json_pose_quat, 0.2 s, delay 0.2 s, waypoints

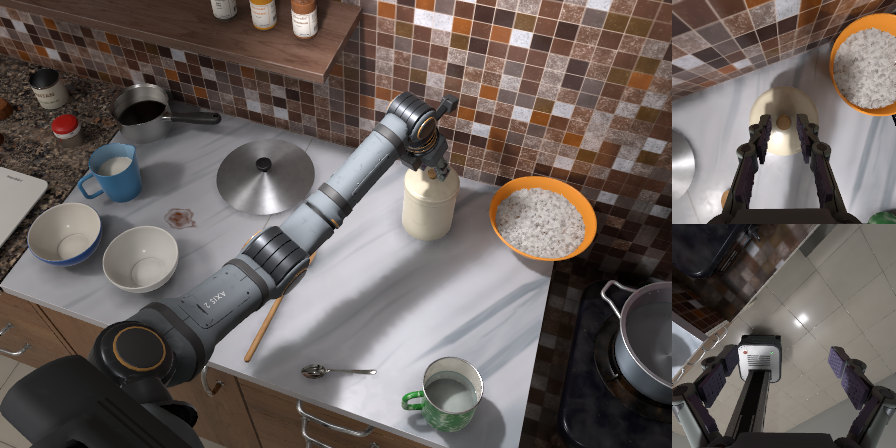R 642 -215 155, 0 0 -100, 0 -100 0, 106. L 683 517 182, 36 17 -91, 44 -90 0, 33. Camera 191 -196 1179, 22 54 -81, 91 -41 -3
{"right": {"position": [0.642, -0.215, 0.155], "rotation": [0.001, 1.000, 0.000, -0.001], "gripper": 0.106}, "left": {"position": [0.683, 0.517, 0.182], "rotation": [0.045, -0.953, -0.221, -0.202], "gripper": 0.033}}

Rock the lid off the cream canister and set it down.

{"right": {"position": [0.641, -0.216, 0.155], "rotation": [0.001, 1.000, 0.000, 0.000]}, "left": {"position": [0.688, 0.519, 0.171], "rotation": [0.047, -0.954, -0.217, -0.204]}}
